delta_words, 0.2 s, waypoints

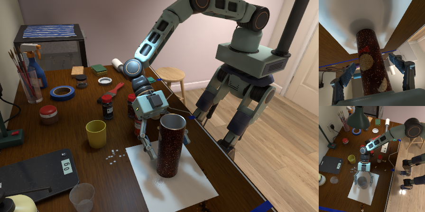R 67 467 463, 46 58 -67, 82 0 57, 115. Camera 568, 4 56 83, 100 -7 0

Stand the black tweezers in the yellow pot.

R left 7 up 12 away 14 tipaway 0
